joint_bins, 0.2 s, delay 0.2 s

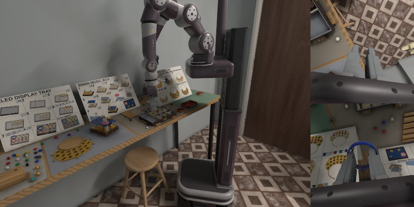R joints -25 19 31 97 -1 33 64, 400 -34 268, 0 -1 -100, 62 79 0, 28. L joints 35 36 20 119 0 5 -18, 305 363 173, -1 -1 -100, -31 95 0, 17. Torso joints 901. Base. Camera 97 1113 497, 24 -90 -36, -97 -22 -7

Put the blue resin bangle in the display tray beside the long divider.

113 155 126 105 128 127 143 80 128 128 128 128 128 128 128 47 128 128 128 128
